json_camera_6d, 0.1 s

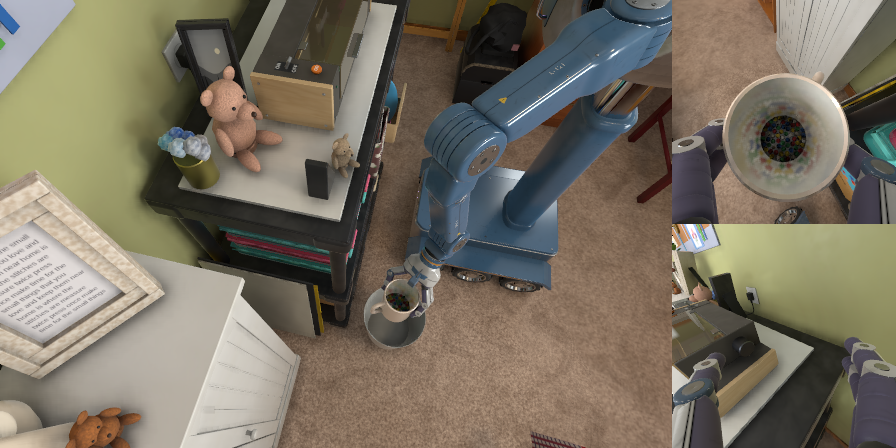R 25 -790 954, -81 58 9, -49 -75 46, 126, tips 0 -75 146, 12 74 147, -12 74 147. L 174 199 999, -38 74 55, -74 -60 31, 82, tips 0 51 146, 12 -48 146, -12 -48 146. Camera 1628, -2 -44 -90
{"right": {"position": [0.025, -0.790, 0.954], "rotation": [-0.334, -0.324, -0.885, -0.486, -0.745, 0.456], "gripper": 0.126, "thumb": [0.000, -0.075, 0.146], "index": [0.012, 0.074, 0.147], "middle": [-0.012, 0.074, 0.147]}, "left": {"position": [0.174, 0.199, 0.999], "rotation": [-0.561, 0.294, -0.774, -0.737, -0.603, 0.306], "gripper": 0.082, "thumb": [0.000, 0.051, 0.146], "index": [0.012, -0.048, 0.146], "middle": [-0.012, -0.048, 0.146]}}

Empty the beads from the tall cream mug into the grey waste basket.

{"right": {"position": [0.025, -0.790, 0.954], "rotation": [-0.334, -0.325, -0.885, -0.487, -0.744, 0.457], "gripper": 0.126, "thumb": [0.000, -0.075, 0.146], "index": [0.012, 0.074, 0.147], "middle": [-0.012, 0.074, 0.147]}, "left": {"position": [0.174, 0.198, 0.999], "rotation": [-0.559, 0.292, -0.776, -0.738, -0.602, 0.305], "gripper": 0.067, "thumb": [0.000, 0.017, 0.141], "index": [0.012, -0.021, 0.144], "middle": [-0.012, -0.020, 0.143]}}
